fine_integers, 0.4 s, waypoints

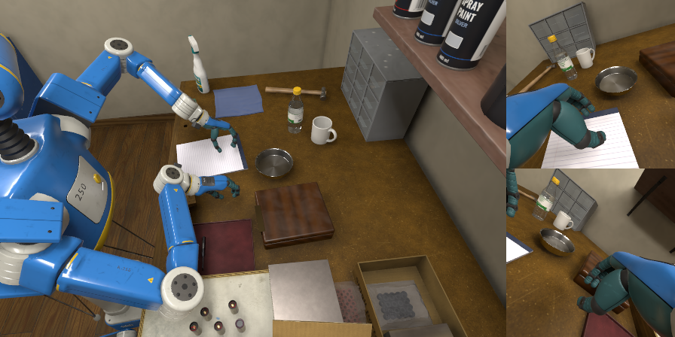R 493 37 89, 29 8 -95, 96 -3 29, 29, tips 15 25 124, 21 67 125, 4 71 125. L 516 264 91, 7 -36 -93, -94 -34 6, 44, tips 15 -19 124, 21 -77 125, 4 -78 125. Base. Camera 526 -546 892, 7 64 -76, 98 -17 -6
49307,3721,8946,21206,20733,3956,2919,1506,2497,12399,2132,6748,12526,431,7085,12459,51574,26374,9116,23438,-16204,3930,4354,1524,-1922,12396,2085,-7747,12534,395,-7806,12498,0,0,0

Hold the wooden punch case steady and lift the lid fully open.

51104,-3100,9133,19725,19298,5333,2757,1539,2449,12452,2115,6877,12584,433,6847,12571,55423,16210,9624,23775,-12867,5646,4608,1541,-1674,12382,2185,-7720,12520,404,-7706,12423,19,9,-3
